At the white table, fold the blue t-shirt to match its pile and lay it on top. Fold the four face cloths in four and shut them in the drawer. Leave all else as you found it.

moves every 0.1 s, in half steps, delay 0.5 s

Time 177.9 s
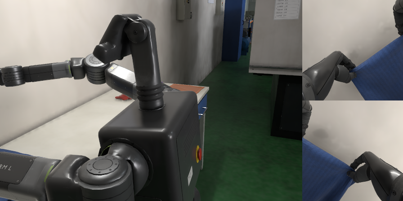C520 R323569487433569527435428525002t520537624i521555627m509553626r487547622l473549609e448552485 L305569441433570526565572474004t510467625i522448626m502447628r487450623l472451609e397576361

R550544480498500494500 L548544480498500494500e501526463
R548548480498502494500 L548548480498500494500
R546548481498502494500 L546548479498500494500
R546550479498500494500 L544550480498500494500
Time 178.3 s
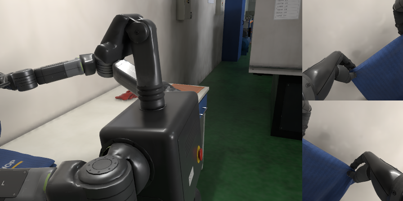C520 R337576481436573525432431527002t520537624i521555627m509553626r487547622l473549609e457548495 L319576435436573525568569473004t510467625i522448626m502447628r487450623l472451609e395584347

R546548479498500494500 L544548480498500494500
R546548481498500494500 L546548479498502494500
R546548481498500494500 L546546479
R548548480498502494500 L546546479498500494500e509522471
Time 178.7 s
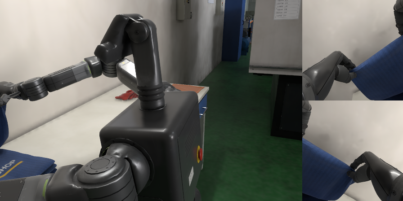C520 R346585478439575525431434528002t520537624i521555627m509553626r487547622l473549609e460549499 L328585432439575524570566472004t510467625i522448626m502447628r487450623l472451609e396588341

R547548478498502494500 L546548479498500494500e509518473
R546548479498500494500 L546546479498500494500
R546546479498500494500 L546548479498500494500
R546546481498500494500 L544546482498500494500
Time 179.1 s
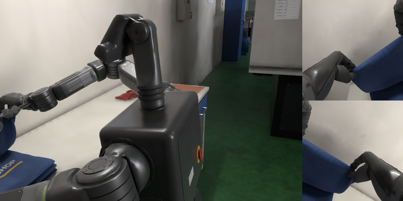C520 R355595474441578524428437529002t520537624i521555627m509553626r487547622l473549609e462552502 L337596428442578524572563471004t510467625i522448626m502447628r487450623l472451609e397595335

R537538484499500496500 L535538485
R527526488499500496500 L526526488499500496500
R516514492 L514512493
L508504497
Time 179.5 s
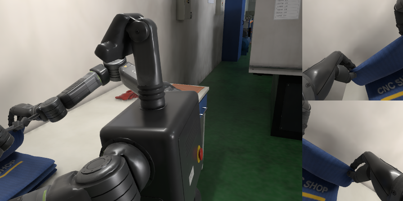C520 R365606470444580523426440530002t520537624i521555627m509553626r487547622l473549609e462555504 L346606424445580523574560470004t510467625i522448626m502447628r487450623l472451609e399600328

hold
hold
hold
hold
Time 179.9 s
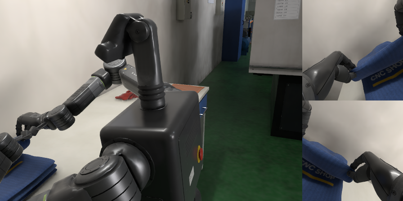C520 R371613466447582522425442531002t520537625i521555627m509553626r487547622l473549609e462558505 L352613421447582522576558469004t510467625i522448626m502447628r487450623l472451609e401605325

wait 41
R508504497 L507504495
R513512495499500498500 L512512493
R521524492 L520522491499502498500
R526528490499502498500e496508500 L526528488497502497500
R529532487499502496500 L529532487e507510485
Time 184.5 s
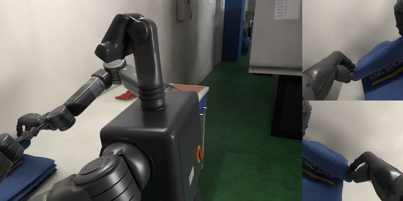C520 R372614466447582522424442531002t520537625i521555627m509553626r487547622l473549609e462559505 L353614421447582522576557469004t510467625i522448626m502447628r487450623l472451609e401605325

R529530485499500496500 L531532486499500498500
R531532486 L531530485499500498500
R532532488499500498500e491506493 L531530486499500496500
R532532488499500496500e489488487 L532530488
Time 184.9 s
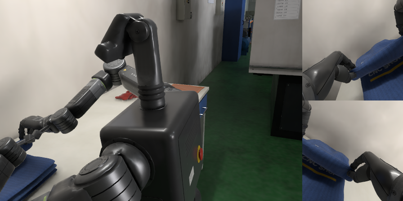C520 R374617465448582522424443531002t520537625i521555627m509553626r487547622l473549609e462560506 L355617420448582522576557468004t510467625i522448626m502447628r487450623l472451609e402607323

R532530488499500496500e487480481 L529530487499498496500
R531528486e483476476 L531528486
R533526486499500498500e478480470 L531526486499500498500
R530522489e482482475 L530526489e507516489
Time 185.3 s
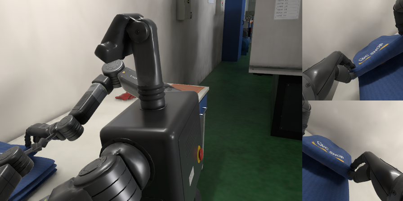C520 R380624463449583521423445532002t520537625i521555627m509553626r487547622l473549609e461562505 L361624417449583521577555467004t510467625i522448626m502447627r487450623l472451609e404609320

R523512494e489486481 L520512491
R512502498e493490488 L513502495
hold
hold
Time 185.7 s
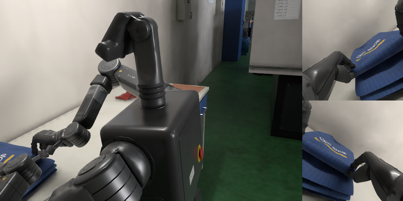C520 R386631460450584520422446532002t520537625i521555627m509553626r487547622l473549609e458559502 L367630414451585521578553467004t510467625i522449626m502447627r487450623l472451609e407612318

Lr502508496
hold
hold
hold
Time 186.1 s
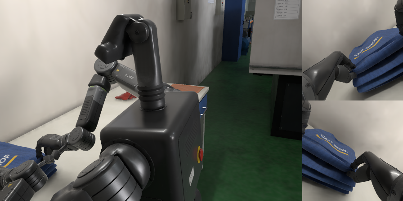C520 R390633459451585520422447532002t520536625i521555627m509553626r487548622l473549609e456556498 L371633413451585521578553467005t511467625i522448626m502447627r487450623l472451609e408615316

hold
hold
hold
R504498499
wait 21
L504498499
R506498500 L508498499
R511496500499500498500 L513498500499498498500
R515496501e502492499 L515496501
R515496501e502490499 L515496501500498500500
Re500492496 L511496500500498500500
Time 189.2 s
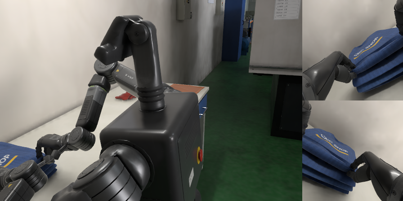C520 R390633459451585520422447532002t520536625i521555627m509552626r487548622l473549609e456556498 L371633413451585521578553467005t511468625i522448626m502447627r488452622l472451609e408615316

L506500498
hold
hold
hold
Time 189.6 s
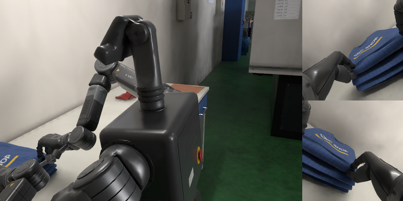C520 R391633459452585520421448533002t520536625i521555627m509553626r487548622l473549609e456556498 L373633413451585520579553467005t511468625i522448626m502447627r488452622l472451609e408615316

hold
hold
R502496499t501538480i498477489m496488493r500502500l499502501 L504498499t509457480i497523489m503513493r500503498l499498501
R504494499t498516493i499498498m496503499r499514501l497512502 L506496498t506479492i499502498m502497497r498489501l497488502
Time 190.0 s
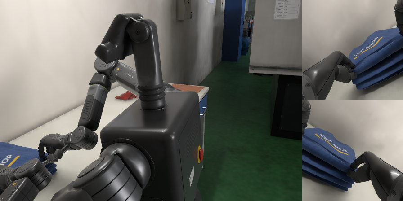C520 R392633459452585520421448532002t520537625i521555627m509552626r487548622l473549609e456555498 L374633413451585520579553468005t511467625i522448626m502447627r488452622l472451609e408615317

R506492500501498502500t496488500i500517500m497521500r499524501l498526502 L506494498t504507499i500479501m501482499r499472501l498475502
R506492500t496475500i500524499m499530500r499528500l500530499 L506492498t504522500i500469500m501473499r499469500l501469500
R506492500t496469500i500522498m500526498r501518499l502522498 L506490500t503527500i499474498m502476499r501477498
R506492498t498481500i500515499m500513499r502510498l502511498 L506490500t501519500m501485499r501490498l502489498
R506494498t500494500i500506500m500503500r502506499l501505499 L504492499t500506499i500496499m501495499r501496499l501496498
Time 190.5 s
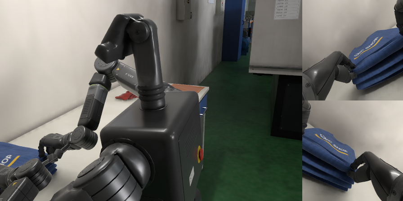C520 R393633459452585520421448533003t519537624i521556627m505553626r487551623l471552610e456554498 L374633413451585520579553468006t511467625i522447626m502446627r487449622l471448610e408615317

R506494498 L504494499t500499500i500501500m499500500l501498499
R506494498m500499500r500503500 L504494499i500501500m500501500
R506492498t500501500 L506492498t500499500i500501500
R506492500 L506492498501500502500
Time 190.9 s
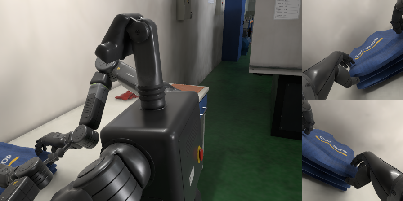C520 R393632459451585520421447532053t515513624i521579625m504582625r486577623l471581610e457554498 L375632412451585520579552468053t515487625i521419626m504419626r487419622l472418610e408615317

R506492500 L506492498
L506494498
R504494499 L506492498
R506492498 L506492498
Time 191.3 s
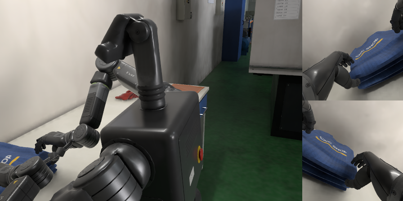C520 R394631458451585520421447532057t515511625i521583626m504583625r488582622l472584609e457553498 L375631412451585520579552468056t515488624i521418625m504417625r488417622l473415609e408615317

R506490498 L506492498
R506492500 L506494498
R507494502 L505494496
R515492505 L509492488
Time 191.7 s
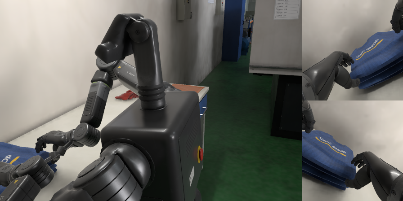C520 R395630458451585520421447532056t515511624i521583626m504583625r488583622l472584609e458552498 L376630412451585520579553468056t515489624i521418625m504417625r488417622l473415609e408615316

R526488507 L513488478
R540480511499500498500 L522480466499500498500
R551474511497500497500 L530472461498500494500
R553466506496500495500e545488535 L536464463495500493500e496474478
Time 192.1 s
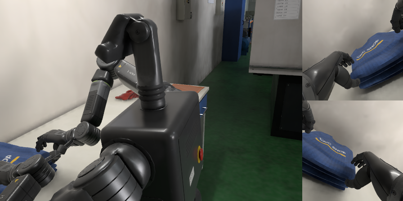C520 R396628458451585520421447532056t515511624i521583626m504583625r488583622l472584609e458552499 L377629411451585520579553468056t515489624i521418625m504417625r488417622l473415609e408614316

R550460497497500491500e547486534 L541460472495500491500
R543456490495500487500 L540456481493500488500
R538452488494500483500 L538452486494500483500
R530456489494500483500 L530456489494500485500
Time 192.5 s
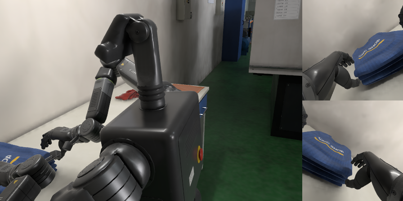C520 R401626460452585520421448532056t515511624i521583626m504583625r488583622l472584609e461550501 L380626406452585520579552468056t515489624i521418625m504417625r488417622l473415609e409613313

R520468491495500487500 L523468494495500487500
R511482496 L512482498
hold
R502498499
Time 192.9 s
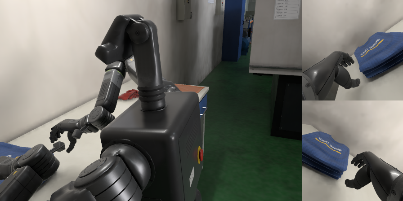C520 R411618459458589517417455534056t515511624i521583626m504583625r488583622l472584609e470546507 L388618401458589516583545466056t515489624i521418625m504417625r488417622l473415609e407609311

hold
hold
B499498500
B499494500
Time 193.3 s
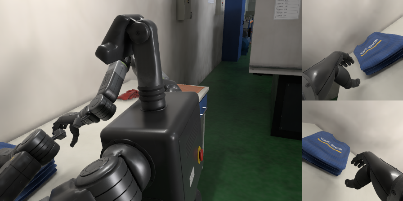C520 R415613458465592514414462535056t515511624i521583626m504583625r488583622l472584609e477540507 L392613400465593514586538465056t515489624i521418625m504417625r488417622l473415609e404605314

B498488499
B497483499
B495479499
B494475499
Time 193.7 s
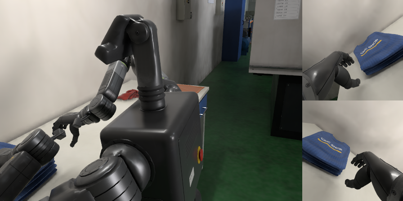C520 R415613457465592514414462535056t515511624i521583626m504583625r488583622l472584609e477540507 L391613400465593514586538465056t515489624i521418625m504417625r488417622l473415609e404605314

B493470499
B492465499
B492461499
B491457498
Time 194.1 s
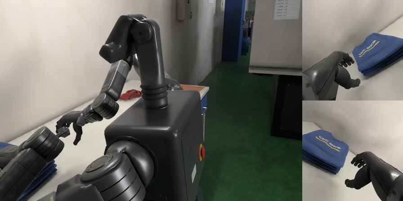C520 R418613462465592514414462535056t515511624i521583626m504583625r488583622l472584609e479540511 L394613404465593514586538465056t515489624i521418625m504417625r488417622l473415609e406605318

B490454498
B489450498
B488446498
B487442497
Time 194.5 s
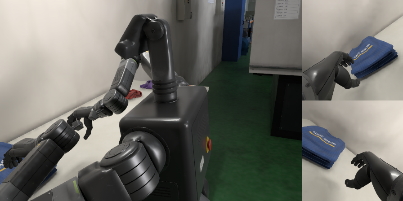C520 R425613473465592514415462535056t515511624i521583626m504583625r488583622l472584609e486540521 L402613415465593515586538465056t515489624i521418625m504417625r488417622l473415609e413605329

B487440497
B486437497
B486435498
B485432497
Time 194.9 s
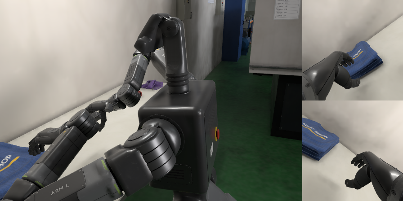C520 R436613491465592515415462536056t515511624i521583626m504583625r488583622l472584609e497540538 L412613433465593515585538464056t515489624i521418625m504417625r488417622l473415609e423605346

B485430497
B484428497
B484426497
B484426497
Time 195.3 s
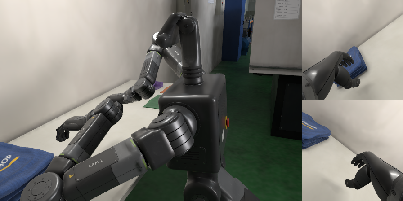C520 R453613516465592515415462536056t515511624i521583626m504583625r488583622l472584609e516540565 L429613459465593515585538464056t515489624i521418625m504417625r488417622l473415609e440605374

B483425497
B483424497
B483424497
B483423497
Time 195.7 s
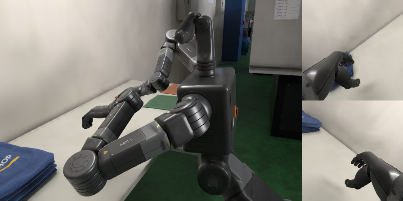C520 R469613539465592515415462537056t515511624i521583626m504583625r488583622l472584609e530540584 L444613482465593515585538463056t515489624i521418625m504417625r488417622l473415609e452605393

B484424497
B484424497
B484425497
B483426497
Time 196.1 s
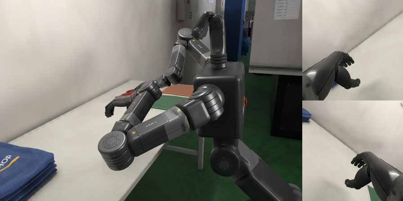C520 R490613570465592515416462538056t515511624i521583626m504583625r488583622l472584609e554540618 L464613513466593516584538462056t515489624i521418625m504417625r488417622l473415609e474605428

L504496498 B484429497
B484430497
B485433497
B486435497
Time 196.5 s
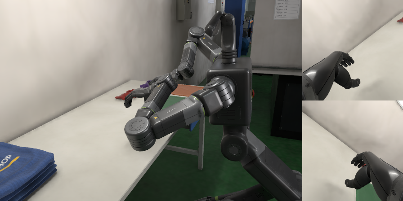C520 R506613594465592516416462539056t515511624i521583626m504583625r488583622l472584609e568540638 L480613537466593516584538462056t515489624i521418625m504417625r488417622l473415609e487605448

B487438497
B487440498
B488443498
B488446498
